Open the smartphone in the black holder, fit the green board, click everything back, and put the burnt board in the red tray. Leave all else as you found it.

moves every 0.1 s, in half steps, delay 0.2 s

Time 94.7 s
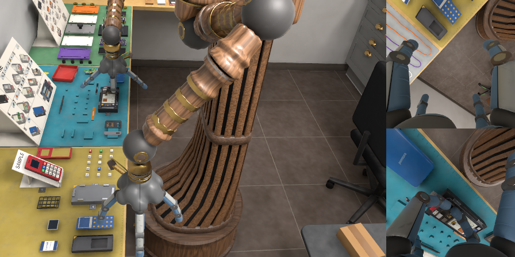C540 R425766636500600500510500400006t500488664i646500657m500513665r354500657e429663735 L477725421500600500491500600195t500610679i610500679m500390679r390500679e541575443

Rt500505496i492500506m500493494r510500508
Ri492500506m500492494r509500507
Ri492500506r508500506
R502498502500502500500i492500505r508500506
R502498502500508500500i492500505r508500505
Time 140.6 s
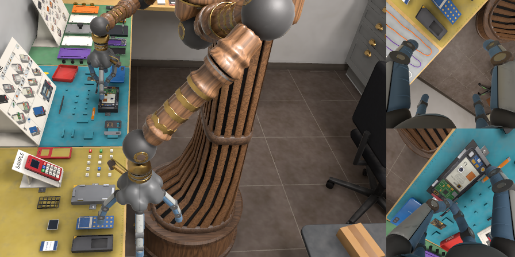C540 R413757635500600497400500490000t500493679i615500677m500509680r384500677e448691735 L477725421500600500491500600195t500610679i610500679m500390679r390500679e541575443

R502510502
R504522502
R504524502
R502518502
R502512502
R502508502
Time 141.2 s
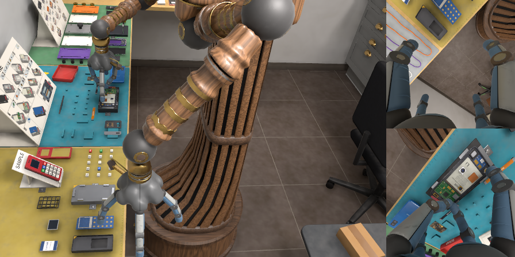C540 R414760635501600497400500490000t500493679i615500677m500509680r384500677e450693734 L477725421500600500491500600195t500610679i610500679m500390679r390500679e541575443

R500506502
R500510502
R502512502
R502514502
hold
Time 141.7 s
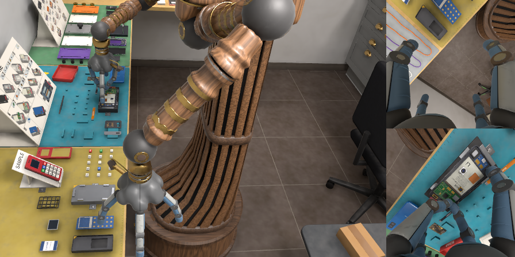C540 R413762635500600497400500490000t500493679i615500677m500509680r384500677e450693734 L477725421500600500491500600195t500610679i610500679m500390679r390500679e541575443

hold
R502510502
R502506502
R502502502
R502498502
hold
R502496502
